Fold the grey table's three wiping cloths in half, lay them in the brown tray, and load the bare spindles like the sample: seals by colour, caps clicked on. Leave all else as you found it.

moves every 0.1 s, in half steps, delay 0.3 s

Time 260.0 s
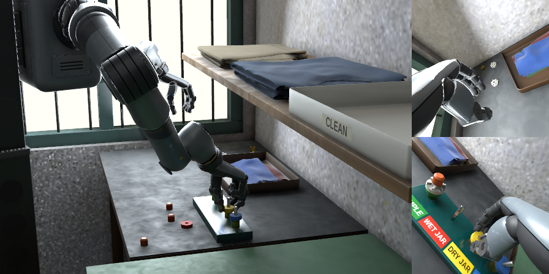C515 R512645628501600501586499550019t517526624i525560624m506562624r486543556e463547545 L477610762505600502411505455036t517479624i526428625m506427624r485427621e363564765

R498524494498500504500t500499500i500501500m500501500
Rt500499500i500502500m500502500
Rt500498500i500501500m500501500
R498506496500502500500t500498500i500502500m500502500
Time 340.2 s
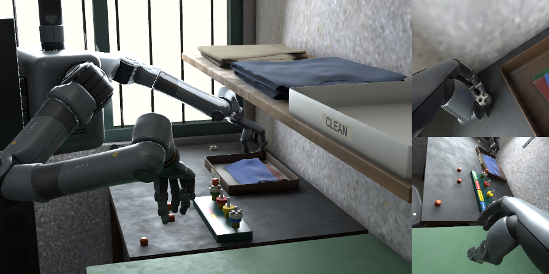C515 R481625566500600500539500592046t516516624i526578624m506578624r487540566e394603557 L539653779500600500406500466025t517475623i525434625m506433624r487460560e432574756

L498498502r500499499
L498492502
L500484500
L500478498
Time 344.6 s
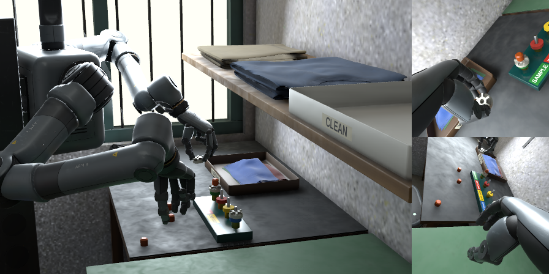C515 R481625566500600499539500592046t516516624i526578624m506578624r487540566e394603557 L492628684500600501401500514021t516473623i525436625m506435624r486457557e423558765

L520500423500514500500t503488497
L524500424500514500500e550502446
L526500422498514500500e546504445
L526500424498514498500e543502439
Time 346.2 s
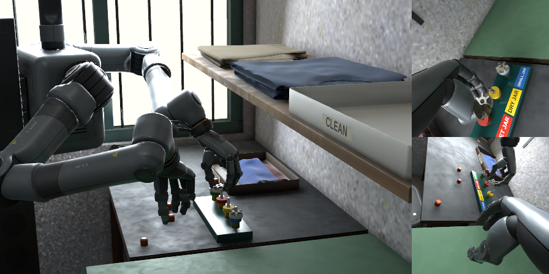C515 R481625566500600499539500592046t516516624i526578624m506578624r487540566e394603557 L508631632500600501408500539021t516473623i525436625m506436624r486457557e451563725

L504500496500502502500
L506500494500500504500
L507500490500500504500
L509500489502500506500
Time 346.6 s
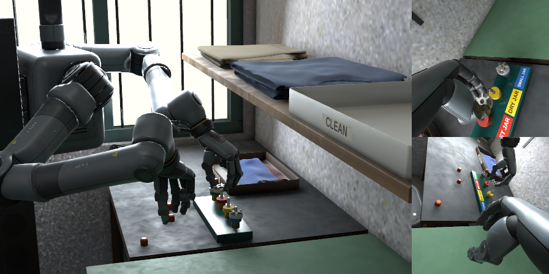C515 R481625566500600500539500592046t516516624i526578624m506578624r487540566e394603557 L508631632499600500408499539021t516473623i525437625m506436624r486457557e451563724

L513500487502500506500
L513500485500500506500
L511500485500500506500
L511500487501500508500
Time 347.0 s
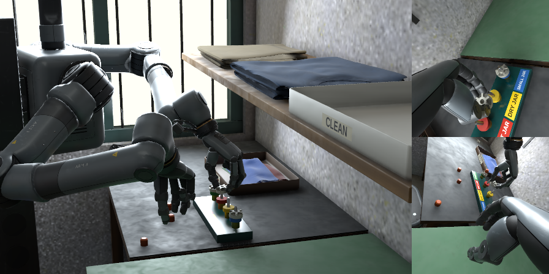C515 R481625566500600499539500592046t516516624i526578624m506578624r487540566e394603557 L510631630495600501408495539021t516473623i525437625m506436624r486457557e452563721

L511502489502500506500
L509502489500500504500t503488497m500505498
L507504492500500504500e503498484
L502506496e503496488
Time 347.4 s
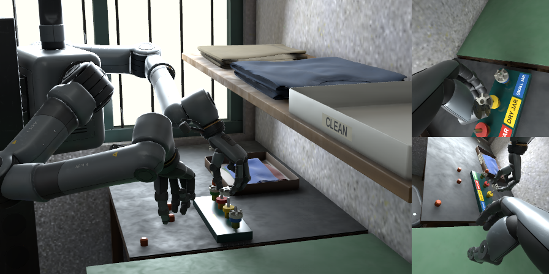C515 R481625566500600499539500592046t516516624i526578624m506578624r487540566e394603557 L512632627490599502409490539021t516473623i525437625m506436624r486457557e453563716

hold
L500502500
hold
hold
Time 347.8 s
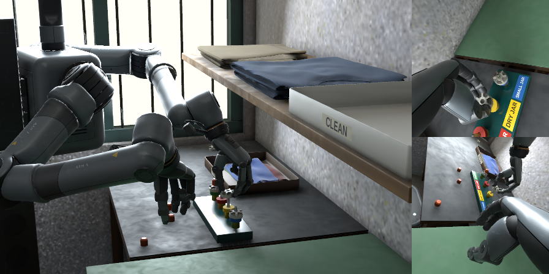C515 R481624566500600499539500592046t516516624i526578624m506578624r487540566e394604557 L513632625488599502409488539021t517474623i525437625m506436624r486457557e454563713

hold
Lt500487497
L500502500500498500500
L500504500
L500506500
L500508500
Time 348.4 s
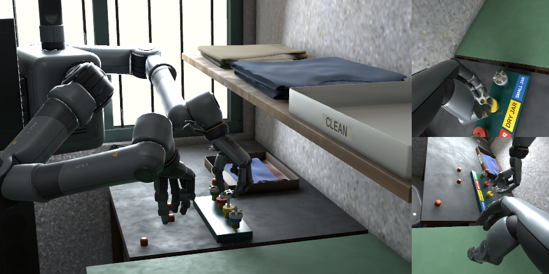C515 R481625566500600500539500592046t516516624i526578624m506578624r487540566e394603557 L513633625488599501409488539021t517474623i525437625m506436624r486457557e454563713

L500510500
L500512500
L500512500
L500512500
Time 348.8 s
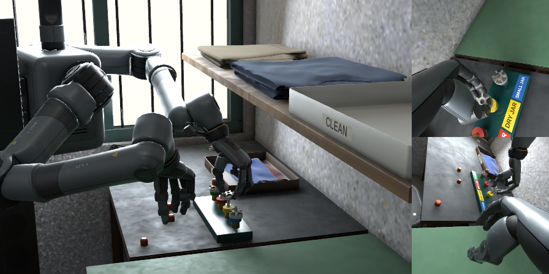C515 R481625566500600500539500592046t516516624i526578624m506578624r487540566e394603557 L513634625488599501408488539021t516474623i525437625m506436624r486457557e454564713

L500510502
L500510502
L500510500
L498512500
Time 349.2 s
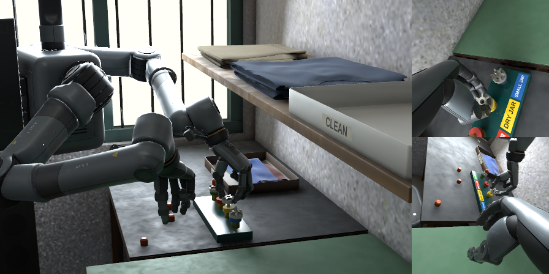C515 R481625566500600499539500592046t516516624i526578624m506578624r487540566e394603557 L513637625488599501409488539021t516474623i525437625m506436624r486457557e454566713

L500512500
L500510500
L500508500
L498508500
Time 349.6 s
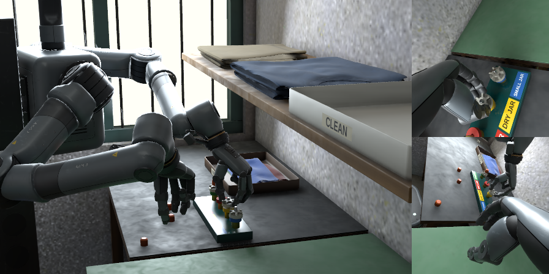C515 R481625566500600499539500592046t516516624i526578624m506578624r487540566e394603557 L513639625488599501409488539021t516474623i525437625m506436624r486457557e454567712

L500500500
hold
Lt503488497
hold
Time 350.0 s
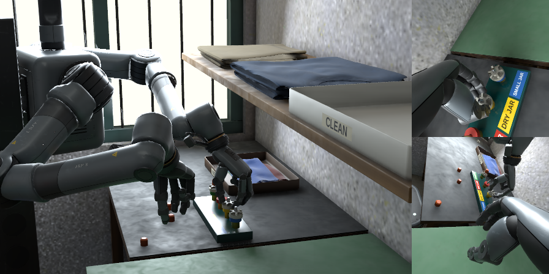C515 R480624566500600499539500592046t516516624i526578624m506578624r487540566e394603557 L513640625488599501408488539021t516474623i525437625m506436624r486457557e454567712

hold
hold
Lt502489498i500507498m500504499
Lt501495499i500503499m500502499
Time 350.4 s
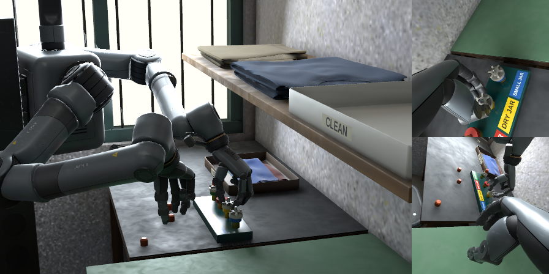C515 R481624566500600499539500592046t516516624i526578624m506578624r487540566e394603557 L513640625488599501409488539021t517474623i525437625m506436624r486457557e454567712

Lt500501500i500499500m500499500
hold
Lt500501500i500498500m500498500
Lt500502500i500498500m500498500
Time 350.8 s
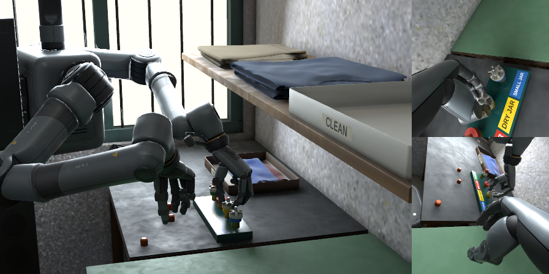C515 R481625566500600499539500592046t516516624i526578624m506578624r487540566e394603557 L513640625488599501409488539022t517474624i525436625m506436624r486457557e454567712

Lt500504500i500496500m500496500
Lt500510500i501488500m500490501r500502504
Lt501517500i502484500m500485501r500501505
Lt500513500r500501505
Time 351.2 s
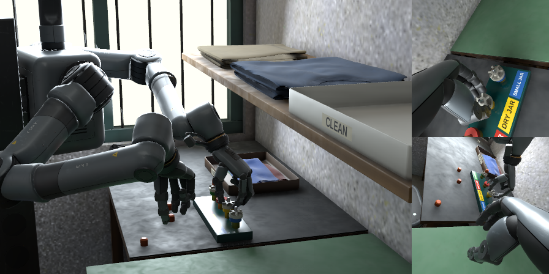C515 R481625566500600499539500592046t516516624i526578624m506578624r487540566e394603557 L513640625488599501409488539025t516476623i525434625m506434624r486457557e454567712

Lt500505500i501494499r500501506
Lt500499500
Lr500501504
hold
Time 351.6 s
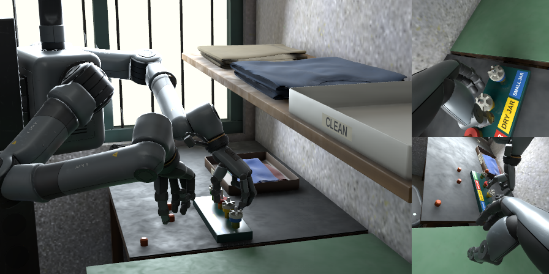C515 R481625566500600500539500592046t516516624i526578624m506578624r487540566e394603557 L513640625488599501409488539054t517490624i527420625m506420625r487458561e454568712

Lt500499500
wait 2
L500486502t500501500i500499500m500499500
L498472502e502470502
L498458506
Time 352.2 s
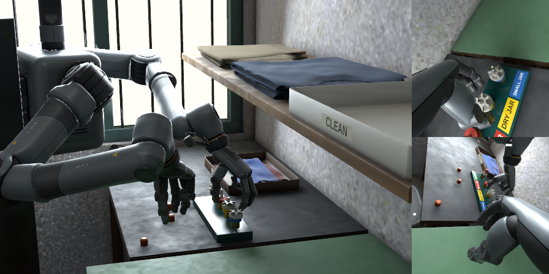C515 R481625566500600499539500592046t516516624i526578624m506578624r487540566e394603557 L513640625488599501409488539054t517489624i527418624m506418625r487460566e454568712

L493452513m500499500
L481464537500496496500
L471478562501490492500
L464492577501488492500
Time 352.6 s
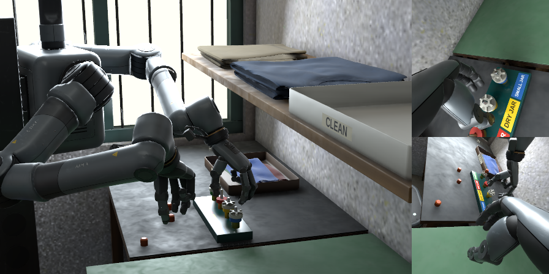C515 R481625566500600500539500592046t516516624i526578624m506578624r487540566e394603558 L513633626488599501408488539056t517489624i527418624m506417625r487460567e454561715

L462496581498490494500e471486584
Re500502498 L460498581498490494500
L460498581500490494500
L460498581501490492500
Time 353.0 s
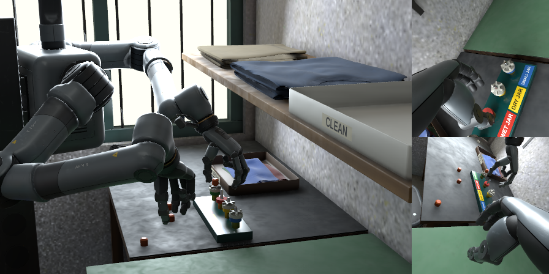C515 R481625566500600500539500592046t516516624i526578624m506578624r487540566e394603557 L508629637493600501406493533056t517490624i527417624m506417625r487460567e451559727

L459502583501490492500
L462498581498490494500
L462498581500488494500
L468500582500488494500e441496558
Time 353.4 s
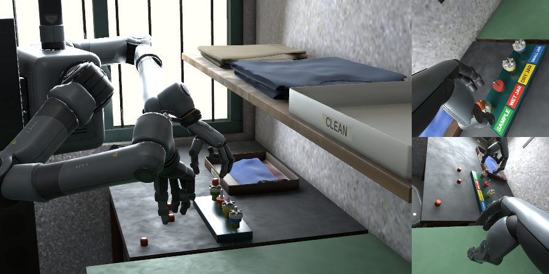C515 R481625566500600500539500592046t516516624i526578624m506578624r487540566e394603557 L498629657500600500403500525056t517490624i527417624m506417625r487460567e440558748

L476502582500486496500
L487502585500482500500
L497506588500480502500
L503506591500480504500
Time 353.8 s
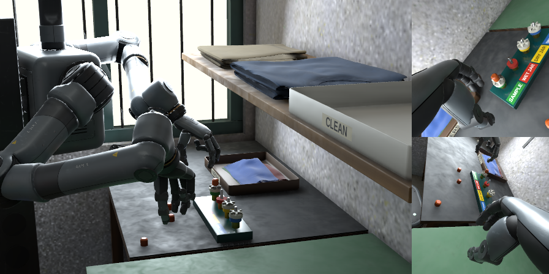C515 R481624566500600500539500592046t516516624i526578624m506578624r487540566e394603557 L492628673505600499402505518056t517490624i527417624m506417625r487460567e430558759

L503506591500480504500e448486528
L503504589502480502500e450484526
L503504589502480502500e450488524
L501506588500480502500e450492520
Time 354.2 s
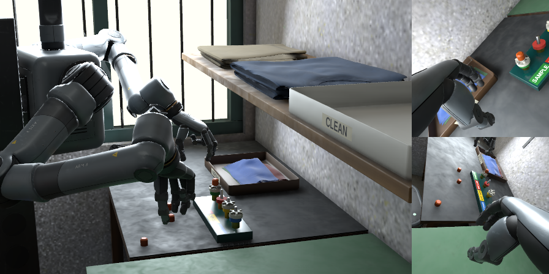C515 R481625566500600500539500592046t516516624i526578624m506578624r487540566e394603557 L491629692504600499400504504056t517490624i527417624m506417625r487460567e417557768

L501506590500480502500e453492516
L501504590502478502500
L503504589502478502500
L503506589500480502500
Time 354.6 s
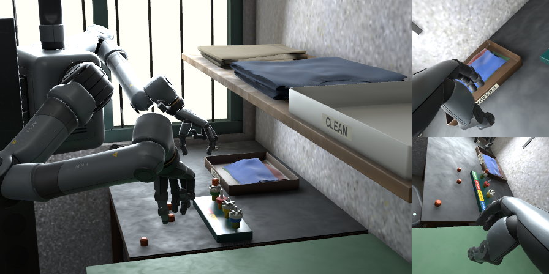C515 R481625566500600500539500592046t516516624i526578624m506578624r487540566e394603557 L491631713503600500401502487056t517490624i527417624m506417625r487460567e404554774

L503504589500480502500
L503506589500480502500e474492504
L505506589500482502500e478490502
L509508587500486500500e484496501
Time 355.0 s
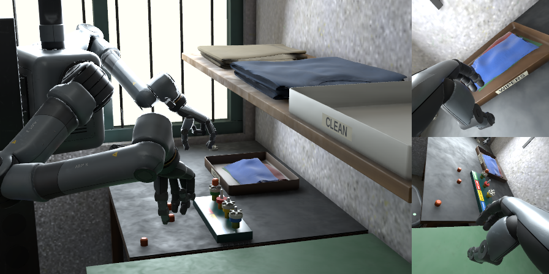C515 R481625566500600500539500592046t516516624i526578624m506578624r487540566e394603557 L492632733501600500404501472056t517490624i527417624m506417625r487460567e396554776

L515510587502490500500
L517512588502494500500
L515514587500494500500
L515514587500492500500
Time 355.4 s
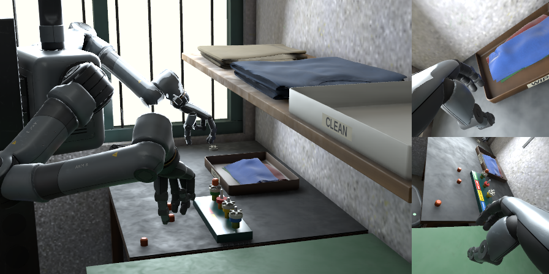C515 R481625566500600500539500592046t516516624i526578624m506578624r487540566e394603557 L493633750500600500408500461056t517490624i527417624m506417625r487460567e392552776

L517512586500492500500
L517512586500494498500
L517514588502494498500e518502497
L515514587502492500500e520506498
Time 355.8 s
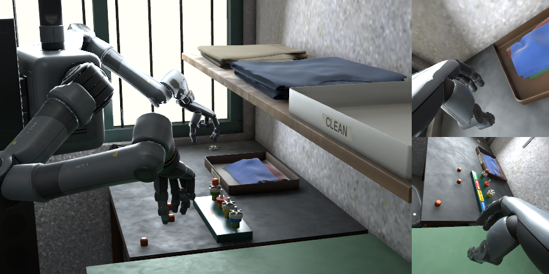C515 R481624566500600499539500592046t516516624i526578624m506578624r487540566e394603557 L496636769500600500410499456056t517490624i527417624m506417625r487460567e392554777

L516514581500492500500e520512498
L513526569e524514496
L512532555e524520496
L507530537e516522497
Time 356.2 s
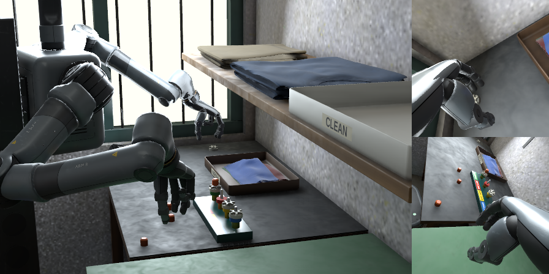C515 R481624566500600499539500592046t516516624i526578624m506578624r487540566e394603557 L501639790500600500413500451056t517490624i527417624m506417625r487460567e396556776

L504524524e514514497
L501514512e506508498
hold
L500500500
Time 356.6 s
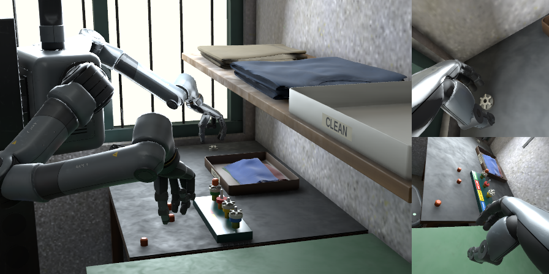C515 R481625566500600499539500592046t516516624i526578624m506578624r487540566e394603557 L503645800499600499413499450056t517490624i527417624m506417625r487460567e400559776

hold
L500500500
L500506500
L500514500
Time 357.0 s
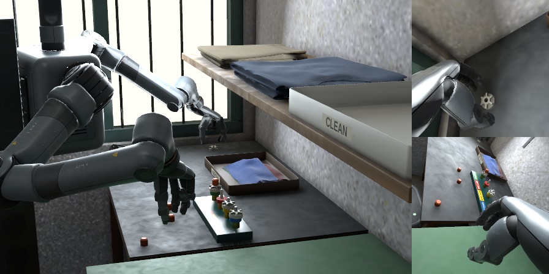C515 R481624566500600499539500592046t516516624i526578624m506578624r487540566e394604557 L503646801500600500413500450056t517490624i527417624m506417625r487460567e401560775

L500516500
L500516500
L502516500502500498500
L502514498
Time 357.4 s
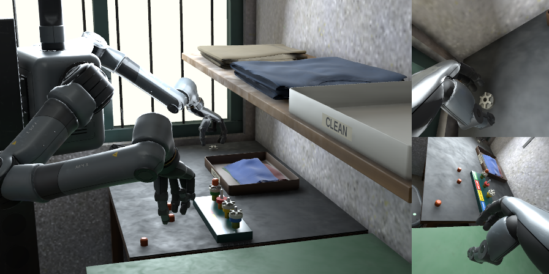C515 R481625566500600499539500592046t516516624i526578624m506578624r487540566e394604557 L503649801500600500413500450056t517490624i527417624m506417625r487460567e401561775

L500508498
L500502500
hold
hold
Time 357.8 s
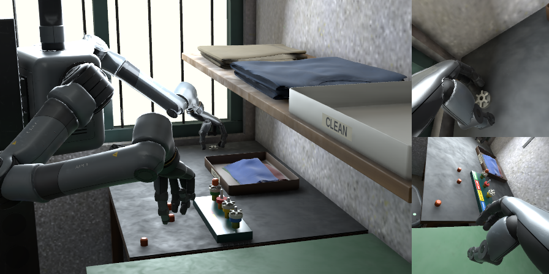C515 R481625566500600499539500592046t516516624i526578624m506578624r487540566e394604557 L503651801500600501413501450056t517490624i527417624m506417625r487460567e402563775

hold
L500502500498498502500
L500504500
L500504500
L500504500
L500504500
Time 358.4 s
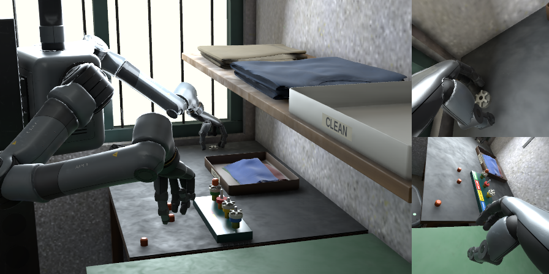C515 R481624566500600499539500592046t516516624i526578624m506578624r487540566e394604557 L503652801500600500414500449056t517490624i527417624m506417625r487460567e402563775

L500504500
L500504500
L500506500
L500508500
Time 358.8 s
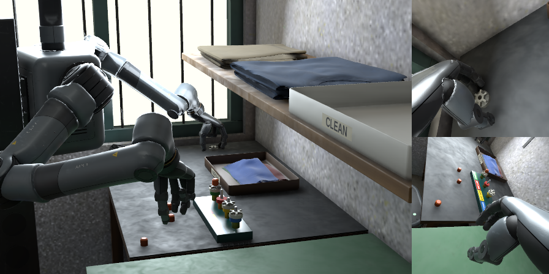C515 R481625566500600499539500592046t516516624i526578624m506578624r487540566e394604557 L503653801500600500414500449056t517490624i527417624m506417625r487460567e402564775

L500500500
hold
hold
hold
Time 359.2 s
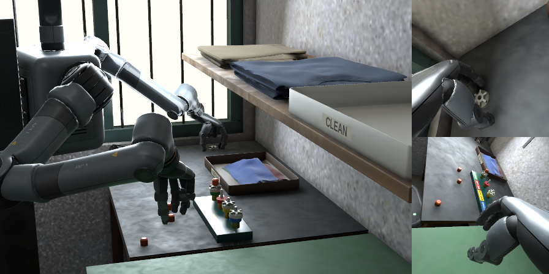C515 R481625566500600500539500592046t516516624i526578624m506578624r487540566e394604557 L503653801500600500414500449056t517490624i527418624m506417624r487460567e402564775

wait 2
Lt500498500i500502500m500502500
Lt500495500i500505500m500505500
hold
Lt500495500i500505500m500505500
Lt500496500i500505500m500505500
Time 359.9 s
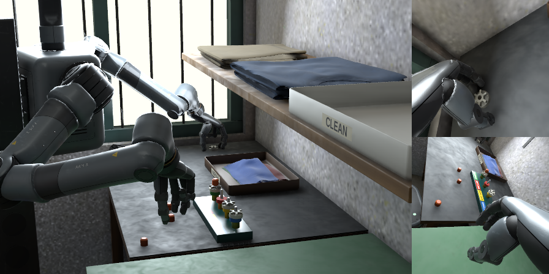C515 R481625566500600499539500592046t516516624i526578624m506578624r487540566e394604557 L503653801500600500414500449053t517488624i527419624m506418625r487460567e402564775

Lt500496500m500505500
Lt500496500i500504500m500505500
Lt500496500i500504500m500505500
Lt500496500i500504500m500505500
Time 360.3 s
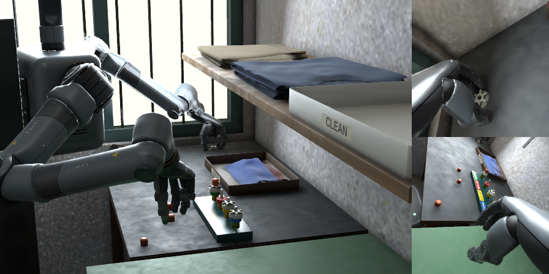C515 R481625566500600499539500592046t516516624i526578624m506578624r487540566e394604557 L503653801500600500414500449043t517483624i526425624m506423625r487460567e403564775

Lt500496500i500504500m500505500
Lt500496500i500504500m500505500
Lt500496500i500504500m500505500
Lt500496500i500505500m500505500
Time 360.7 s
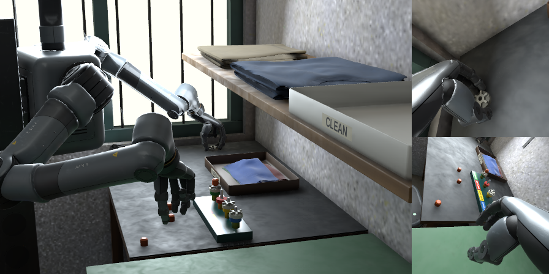C515 R481625566500600499539500592046t516516624i526578624m506578624r487540566e394604557 L503653801500600500414500449033t517479624i526429624m506429625r487460567e403564775

Lt500501500i500505500m500500499
Lt500497499i500501500m500502499
Lt500492498i500502499m500504498r500500499
Lt501486497i500504499m500506499r500500497
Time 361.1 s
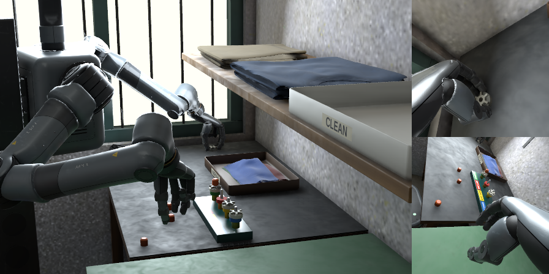C515 R481625566500600499539500592046t516516624i526578624m506578624r487540566e394604557 L503653801500600500414500449027t517477624i525433625m506433625r487460567e403564775

Lt501485497i500505498m500507498
Li500506498r500500497
Lr500500497
Lm500508498r500500497
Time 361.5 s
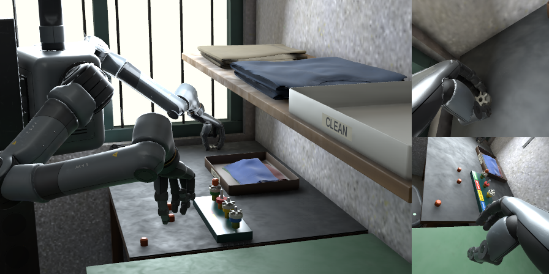C515 R481625566500600499539500592046t516516624i526578624m506578624r487540566e394604557 L503653801500600500414500449025t517475623i525433625m506433625r487460565e403564775

Lt501489497i500505499m500506498r500500497
Lt500491498i500504499r500500497
Lt501489498m500506498
Lr500499498
